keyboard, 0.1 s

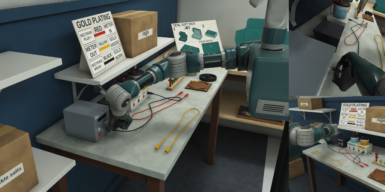R -140 592 994, -41 91 -1, 46 22 86, 0, tips 18 36 106, 18 56 109, 7 45 64, -10 43 57, -22 41 52. Base. Camera 614, 0 40 92, 100 1 0

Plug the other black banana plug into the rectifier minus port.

> a2
